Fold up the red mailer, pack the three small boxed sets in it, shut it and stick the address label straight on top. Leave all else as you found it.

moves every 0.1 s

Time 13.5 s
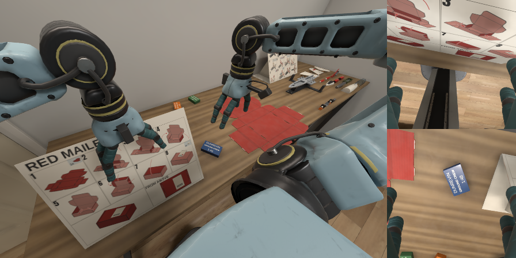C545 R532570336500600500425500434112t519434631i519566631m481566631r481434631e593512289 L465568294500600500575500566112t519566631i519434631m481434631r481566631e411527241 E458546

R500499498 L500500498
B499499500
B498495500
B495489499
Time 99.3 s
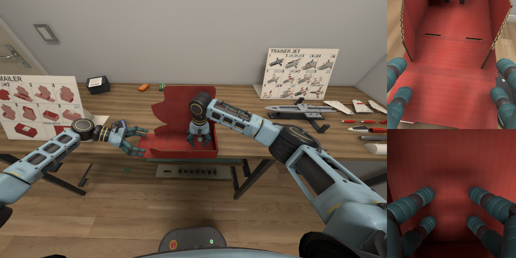C548 R507626343500600501400500500035t518475631i519526631m481525631r481474631e571577301 L443621336584552515518500402094t519555631i519445631m481445631r481555632e385581257 E496548

Rt500497501 L525501496500474499500
L521499520
Rt501497501 L514500536500495499500e515510526
L512500534500512500500
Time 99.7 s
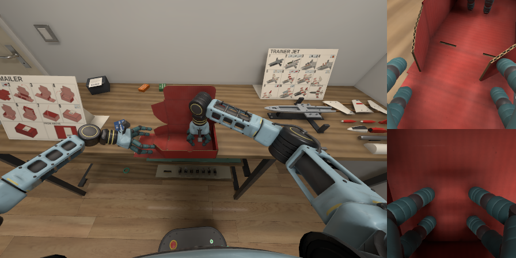C548 R507626343499600501400499500035t518475631i519526631m481525631r481474631e571577302 L449621341581551529534499406094t519555631i519445631m481445631r481555632e383580253 E496548

L514500521501526500500
L516499501501529500500
Rr500499500 L518499487500523500500
L522499482500514501500
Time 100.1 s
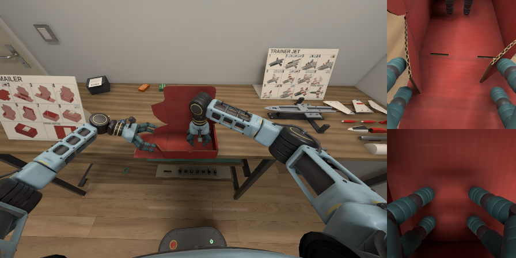C548 R507626343499600501400499500035t519475631i519526631m481525631r481474631e571577301 L454622343586550504504500400094t518555631i519445631m481445631r481555632e392584266 E496548

L527499485
L530499491
Rr500500501 L531500496i500501500
L531500499
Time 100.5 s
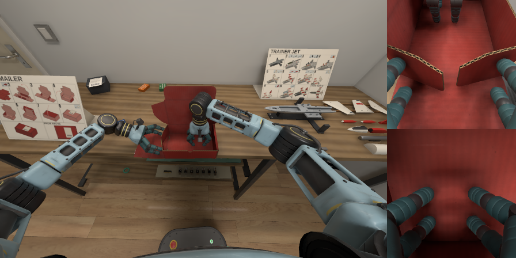C548 R507626343500600501400500500035t519474631i519525631m481525631r481473631e572577301 L462621340586551501501500400096t518555631i519444631m481445631r481555632e393585267 E496548

L532500499
Rt500497501r500501500 L534500500i500502501
L533500500t501499501
Rr500501500 L528500501e508501508
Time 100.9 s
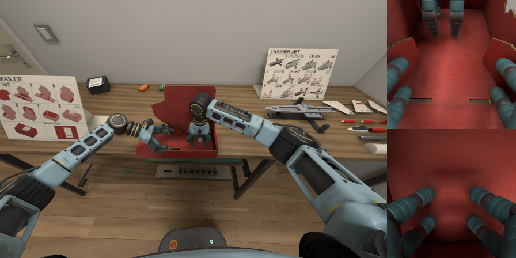C548 R507626343499600501400499500035t519475631i519526631m481525631r481474631e571577301 L473622340586551500501500400091t519554631i519447632m481445631r481555632e396587269 E496548

L522500500i500499500
Rt500496502 L515499500t500501500i500498500
Rr500501500 L505500500
L486500500t500502499i500497499
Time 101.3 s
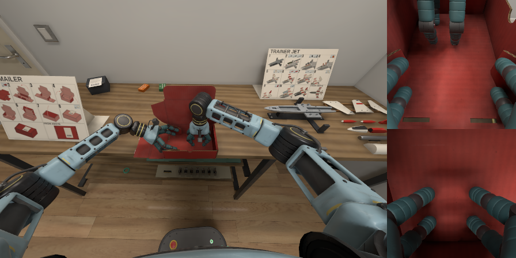C548 R507626343499600501400499500035t519475631i519526631m481525631r481474631e571577301 L477621340586551500501500400091t519554632i519447632m481445631r481555632e397587271 E496548

Ri500499500 L465500500
L450497498503501499500t500502499i500497499
Rt500495502 L445492496506503497500
L444482492514508494500
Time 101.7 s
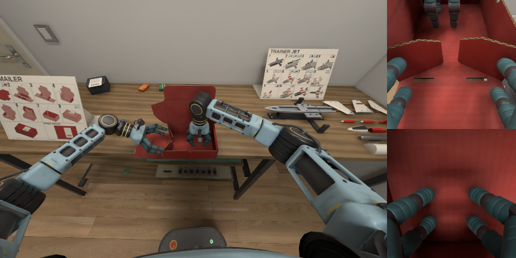C548 R507626343499600501400499500035t519475631i519525631m481525631r481475631e571577301 L462620339587549501499504400095t519556631i519444631m481445631r481555632e393585266 E496548

L446475490519511492500i500499500
L462478491517509493500t500499500i500501500
hold
L495495498
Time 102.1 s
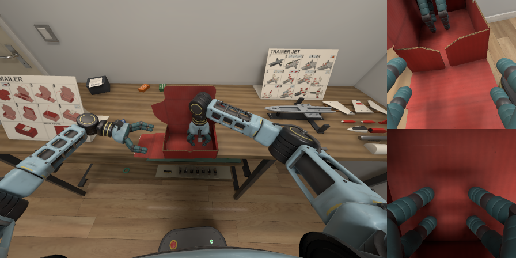C548 R507626343500600500400500500035t518474631i519525631m481525631r481475631e571577302 L450614337590543501491521403094t519555631i519445631m481445631r481555632e388583261 E496548

L500499500501501500500
hold
Rt500495501
L498500497505504502500t500487500i500512500m500512500r500489499e498496501
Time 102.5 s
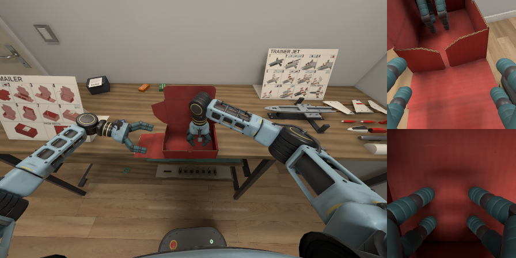C548 R507626343500600500400500500035t518475631i519525631m481525631r481475631e571577301 L449614337590543501491522403093t519555631i519445631m481445631r481554632e388583261 E496548

L493501491515512505500i500513500
L488502486525519508500t500488500i500512500m500511500r500489500
L485503483530523510500i500511500m500511500r500489500
Rr500499500 L484503482532524511500t500494500i500505500m500505500r500495500
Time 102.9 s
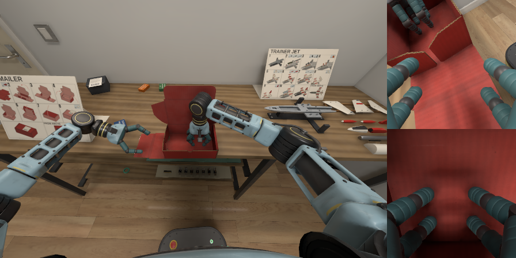C548 R507626343499600501400499500035t518474631i519525631m481525631r481475631e571577301 L445614332586551496469546417065t519541631i519459631m481459631r481541631e386581259 E496548

Ri500501500 L484503482532524511500i500505500m500505500r500495500
L484502482531524511500t500496500i500506500m500505500r500495500
L485502481531524511500t500488498i500520497m500520497r500480497
L484502481531524511500t500495500i500507500m500507500r500493500
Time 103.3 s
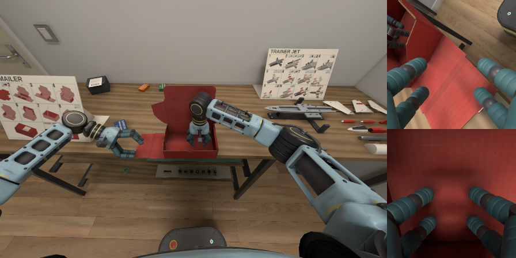C548 R507626343499600500400499500035t518474631i519525631m481525631r481475631e571577301 L439616326577563495443565450045t519532630i519471630m481470631r481530630e383578254 E496548

L484503481532524511500t500502500i500496500m500497500r500503500
L485505482530523510500i500490501r500509501e487482479
L488508484527521509500
L493516488520516507500
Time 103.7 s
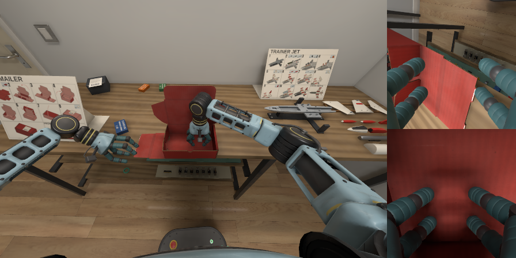C548 R507626343499600501400499500035t518474631i519525631m481525631r481475631e571577302 L434618320569573500428568491056t519536631i519464631m481464631r481536631e378573247 E496548

Rt500496502 L500526493
Rr500499501 L509528497
L519521499
L525508500
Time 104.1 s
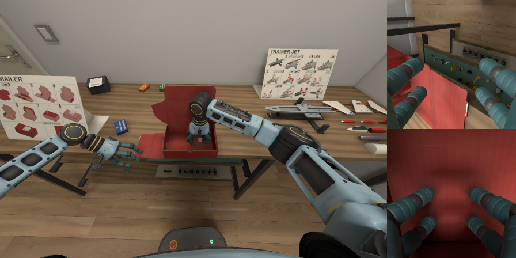C548 R507626343499600501400499500035t518474631i519526631m481525631r481474631e571577302 L437626319567574501426567499057t519537631i519463631m481463631r481537631e378574246 E496548

L525496500
Rt501496502 L520483503
L513472506
L511464512500500501500
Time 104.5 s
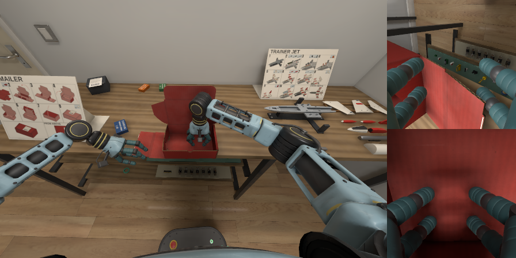C548 R507626343500600501400500500035t519475631i519526631m481525631r481474631e571577302 L443621320567574501426567499057t519537631i519463631m481463631r481538631e379575248 E496548

L513459520500500502500
L518457527500500504500
L524456531500500505500
Rt500495501 L529459531501500505500
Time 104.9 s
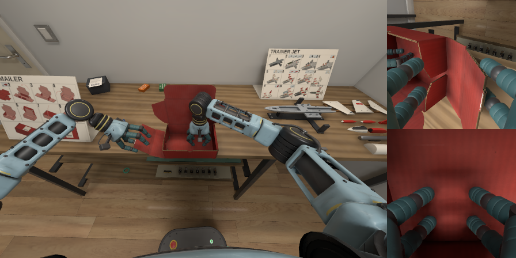C548 R507626343500600501400500500035t519475631i519526631m481525631r481474632e571577302 L447608327564577501423564499058t519537631i519463631m481463631r481538631e383576257 E496548

L535462530501500505500
Rr500500499 L541467527501500505500
L546471523500500504500t500499501
L545477517e527492535
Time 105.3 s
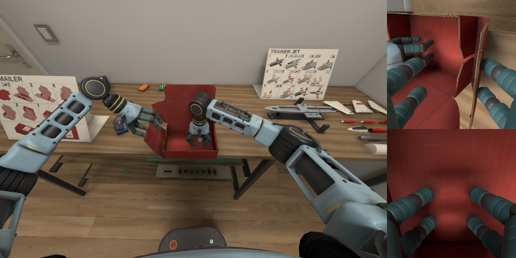C548 R507626343500600501400500500036t519474631i519526631m481525631r481474631e571577301 L462595338559580501420559499059t519538631i519463631m481463631r481538631e392575272 E496548

L538484510t499499501
Ri500499500 L515494505t499498500
L482506501
L454513500
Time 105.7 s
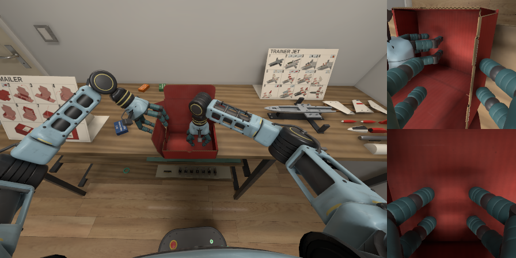C548 R506626343499600500400499500035t519475631i519526631m481525631r481474631e571577301 L466593339559581501419559499058t518537631i519463631m481463631r481537631e396574277 E496548

L437515499500500499500
L432514499500500498500
L432514499500500499500
Rt500496502 L434518499t501500500
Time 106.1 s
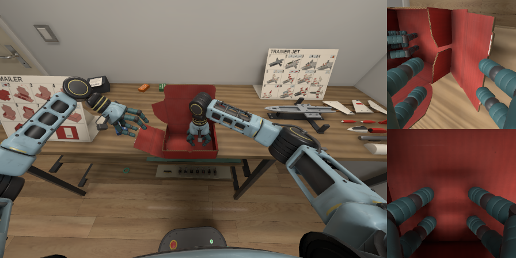C548 R507626343499600500400499500035t519474631i519525631m481525631r481474631e571577301 L441599339561579501421561499057t518536631i519463631m481463631r481537631e389574268 E496548

L438523499
L445533499500500502500
L454545499500500504500t500501500e495503490
L473548499
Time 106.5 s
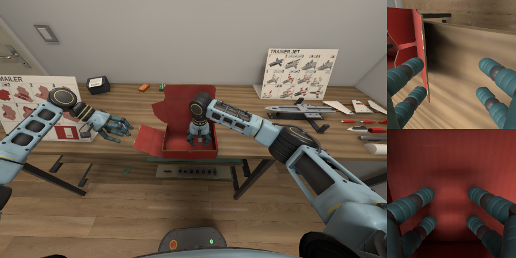C548 R507626343499600500400499500035t518475631i519525631m481525631r481474631e571577301 L423611339560580501420560499057t519537631i519463631m481463631r481537631e385574263 E496548

L499542500500500501500
L522527500500500497500
L538512500500500493500
L542499500500500491500
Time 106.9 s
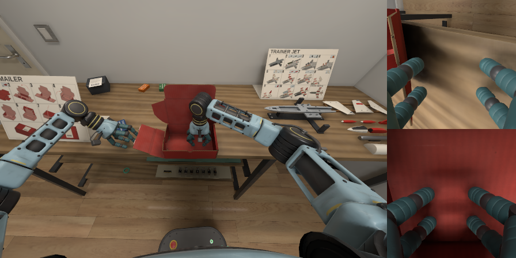C548 R507626343499600500400499500034t518475631i519525631m481525631r481474631e571577301 L430619339563578501422563499058t519537631i519463631m481463631r481537631e387578263 E496548

L541490500500499491500
L539486500500500492500
L539485500500500493500
L539487501500500495500
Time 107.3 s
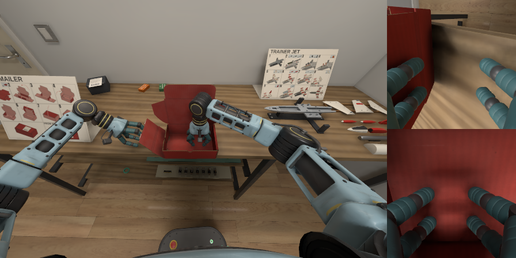C548 R507626343500600500400500500035t518475631i519525631m481525631r481474631e571577301 L441616339569572501428569499058t519537631i519463631m481463631r481537631e388580264 E496548

L541491501
L540496500e508503509
Rt501495502 L539501500
L534502500
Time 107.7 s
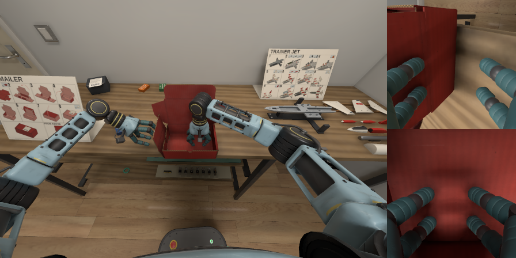C548 R507626343500600500400500500035t519475631i519525631m481525631r481474631e571577301 L454614339571571501429571499057t519537631i519464631m481463631r481537631e391582267 E496548

L528502500501500502500
L523501500500500508500
L521502500500500517500
L520506500500500522500i500497501
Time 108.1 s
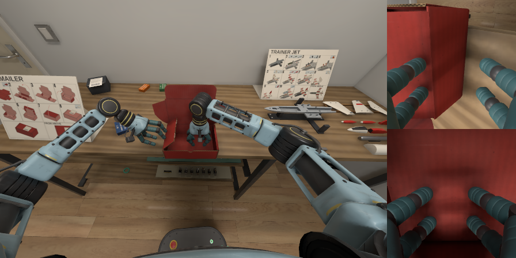C548 R507626343500600501400500500036t519473632i519525631m481525631r481474631e572577302 L462614340566575501425566499055t519537631i519466630m481465631r481537631e395582270 E496548

Rt500497501 L516509500500500523500i500496501
L512511500500500520500i500495501m500498500
L509512500500500518500i500497501
L510513500500500519500
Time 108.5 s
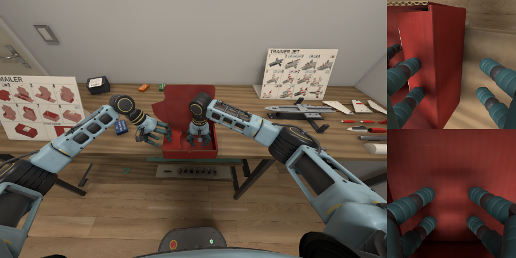C548 R507626343499600501400499500034t519475631i519525631m481525631r481474631e571577302 L465617340547588501412547499060t519537631i519461631m481461631r481537631e398580276 E496548

L515514500500500523500
L515513500500500521500i500502500m500502501
L511508501500500515500i500503500m500503501
Li500504500m500504501
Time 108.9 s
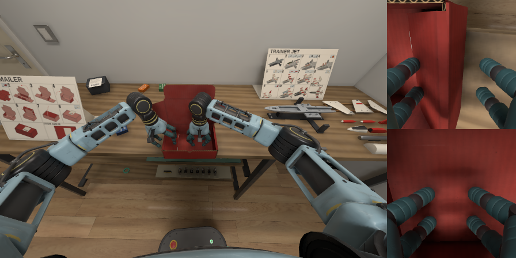C548 R506626343499600500400499500034t519475631i519525631m481525631r481474631e571577301 L469621340526597501403526499061t519537631i519460631m481460631r481537631e404578282 E496548

L501502500i500504500
Li500504500m500504500
Li500504500m500504500
Rt500495502 Li500504500m500504500
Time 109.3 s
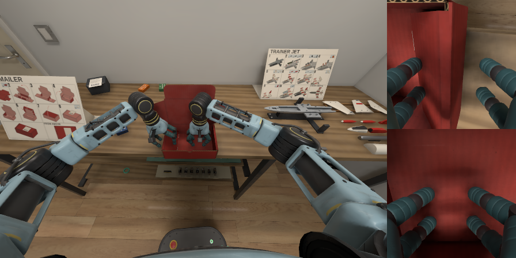C548 R507626343499600500400499500034t519475631i519525631m481525631r481474631e571577301 L470621340525597501403525499059t519537631i519462631m481462631r481537631e405578283 E496548

Lm500504500
Lt500494500i500501500m500501500r500494500
L500502500500500503500t500488500i500499500m500499500r500488500
Rt500494502 L501502500500500505500t500488500r500488500
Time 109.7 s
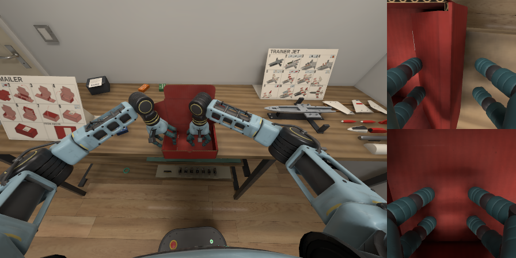C548 R507626343499600500400499500034t518475631i519525631m481525631r481474631e571577301 L470621340524597501403524499054t519532631i519462631m481462631r481533631e405578283 E496548

L503503500500500506500t500487500r500488500
L503503500499500507500t500487500r500488500
L504503500499500507500t500487500r500488500
L503503500500499507500t500494500r500489500
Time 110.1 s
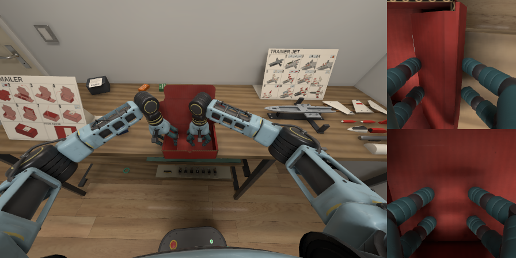C548 R507626343499600500400499500035t518474631i519525631m481525631r481474631e571577301 L470622340516599501401516499040t519517632i519461631m481461631r481517631e408577285 E496548

L504503500500500507500t500500499r500494500
L505503500500500507500t500491496i500511499m500511499r500491496
L505504500500500507500t500478489i500533492m500533492r500472484
L505504500500500506500t500467481i500549480m500549480r500458469
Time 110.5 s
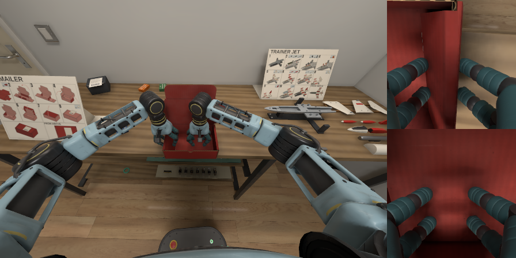C548 R507626343500600500400500500039t519471632i519525631m481525631r481474631e571577301 L470623340508600501400508499019t519510629i519475630m481474630r481510629e411576287 E496548

Rt501497501 L505502500500500505500t500467479i500546477m500546477r500457465
Rt501501501 L504501499t500472482i500535482m500535482r500462469
Rt500505500 L503499500t500474485i500529484m500530483r500465472
Rt500507500 L502498500500500499500
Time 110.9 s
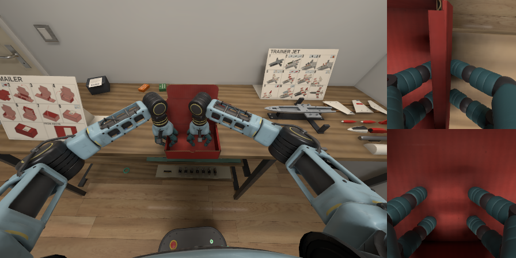C548 R507626343500600500400500500042t519467632i519525631m481525631r481474631e571577301 L470623340505600501400505499003t519503627i519484627m481484627r481502626e412576288 E496548

Rt500508500 L501499500500500497500t500475484i500530483
Rt500506499i500494499m500494499r500505499 L501499500500500496500t500475483i500531482m500532481r500466470
Rt500519495i500475491m500475491r500525492 L501500500500500495500t500476483i500530482m500532481r500467471
Rt500530489i500460479m500460479r500540480 L501500500500500494500t500477485i500529483m500530483r500469473
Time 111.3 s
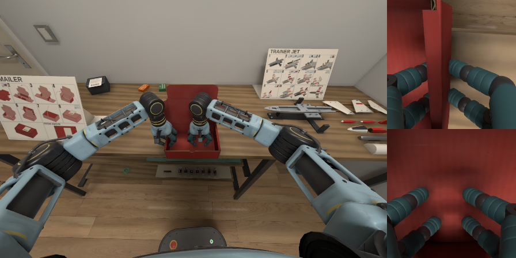C548 R507627343500600500400500500025t519472630i519513628m481513628r481486628e571577301 L469623340509600500400509499003t519502627i519483628m481483628r481501627e410577287 E496548

Rt500533487i500463478m500463478r500537478 L500500500500500494500t500479486i500528484m500529484r500470475
Rt500496503i500520506m500519506r500481506 L500500500501500494500i500527485
Rt500486506m500521507 L498500499501500494500t500480487m500528485r500471477
Rt500486506 L498500499500500494500t500481488i500527486r500472478
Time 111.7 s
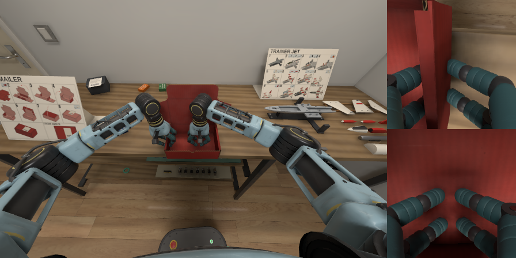C548 R506627343498600501400498500009t519486627i519511627m481513628r481488627e571577301 L469623339514599501401514499003t519501627i519482628m481482629r481500627e408578285 E496548

Rt500485505m500514504r500484504 L497500499500500494500m500528485r500473479
Rt500486504i500510502m500511502r500487503 L497500500500500495500t500483489i500527486r500475480
Rt499486504i500508502m500509502r500487503 Lt500484491m500528486r500476482
Rt499485504i500507502m500508502r500488503 Lt500486492i500526487m500527487r500478484
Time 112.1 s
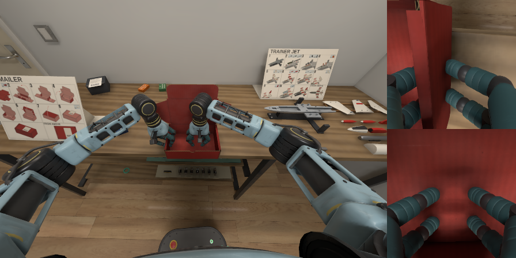C548 R506627343498600501400498500030t519480630i519526631m481527631r481477630e571577301 L469624339521598501402521499003t519500627i519481629m481480629r481499626e406579283 E496548

Rt499484503m500505501r500488502 Lt500487492m500526487
Rt500484503r500489502 Lt500488493i500525488m500525488r500480486
Rt500484503m500502500 Lt500489494i500523490m500524489r500482488
Rt500485503m500499500 Li500522490m500523489r500483488
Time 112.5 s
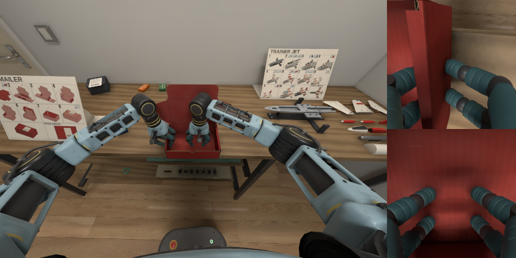C548 R506626343498600501400498500036t518476631i519528632m481530632r481472631e571577301 L469624340521598501402521499003t519500627i519480629m481480629r481499627e406579283 E496548

Rt500485502i500501500m500496499 L499500500500499503500t500490495i500521491m500522490r500484490
Rt500485502i500499500 L500500500500499508500t500491495m500521490
Ri500497499r500495501 L500501500500499513500i500520491m500521491r500486491
Rm500498500r500496501 L501502500500500516500t500492496i500519492m500520492
